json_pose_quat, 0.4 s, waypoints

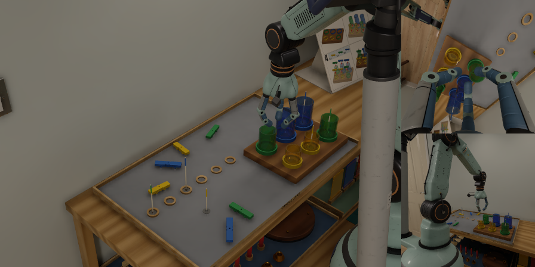R 343 -83 170, 0 -1 -100, 100 0 0, 28, tips 0 -22 147, 19 11 147, -19 11 147. Base. Camera -315 882 948, 57 -58 -58, -72 -70 -1
{"arm": {"position": [0.343, -0.083, 0.170], "rotation": [0.005, 0.707, 0.707, -0.005], "gripper": 0.028, "thumb": [0.000, -0.022, 0.147], "index": [0.019, 0.011, 0.147], "middle": [-0.019, 0.011, 0.147]}, "base": [0.000, 0.000, 0.000]}

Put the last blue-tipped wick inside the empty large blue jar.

{"arm": {"position": [0.398, 0.051, 0.169], "rotation": [0.002, 0.707, 0.707, 0.000], "index": [0.019, 0.012, 0.147], "middle": [-0.020, 0.011, 0.147]}}
